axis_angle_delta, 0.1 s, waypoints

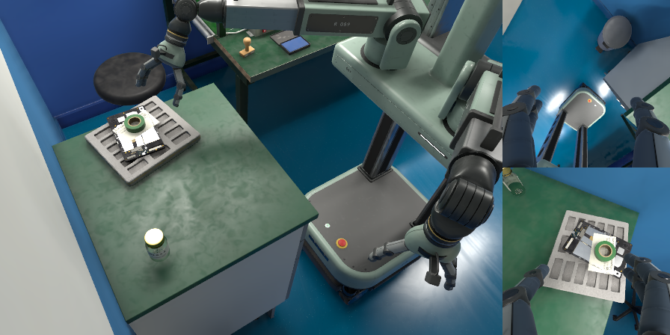R 713 -394 161, 55 19 -81, 44 -89 9, 110, tips 0 -64 145, 12 63 147, -12 63 146. L 507 390 227, 0 0 -100, 64 -77 0, 126, tips 0 75 145, 12 -74 147, -12 -74 147. Camera 960 495 997, -32 -50 -80, -85 52 2

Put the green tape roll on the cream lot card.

done
